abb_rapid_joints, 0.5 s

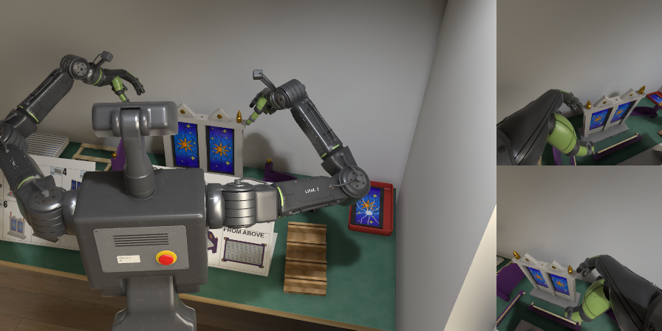R joints 57 70 -29 113 80 -74 63, 493 -288 429, 15 56 -82, 96 -27 -1, 70, tips 15 4 124, 24 89 126, 6 89 125, -10 40 66, -22 39 59. L joints 89 36 -67 78 94 -64 37, 596 78 431, -16 -55 -82, -96 27 0, 70, tips 15 -4 124, 24 -89 126, 6 -89 125, -10 -41 65, -21 -39 59. Torso joints 467. Base. Camera -905 -167 1385, 77 -6 -64, -7 -100 1
T_ROB_R: MoveAbsJ [57.5,70.4,-28.9,112.9,79.9,-73.9,63.2], vmax, fine, tool0;
T_ROB_R: g_MoveTo 70.0;
T_ROB_R: Set_thumb [14.8,4.2,124.3];
T_ROB_R: Set_index [23.7,89.1,125.7];
T_ROB_R: Set_middle [6.0,89.3,125.2];
T_ROB_R: Set_ring [-9.8,40.0,66.1];
T_ROB_R: Set_little [-21.6,39.1,59.4];
T_ROB_L: MoveAbsJ [88.7,36.1,-66.7,78.4,94.5,-63.6,36.9], vmax, fine, tool0;
T_ROB_L: g_MoveTo 70.3;
T_ROB_L: Set_thumb [15.4,-3.8,124.3];
T_ROB_L: Set_index [23.8,-88.7,125.7];
T_ROB_L: Set_middle [6.3,-89.4,125.3];
T_ROB_L: Set_ring [-9.7,-40.7,65.5];
T_ROB_L: Set_little [-21.4,-39.5,59.1];
Set_torso [466.8];
Set_base [0.0,0.0,0.0];

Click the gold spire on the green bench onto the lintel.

Stop;
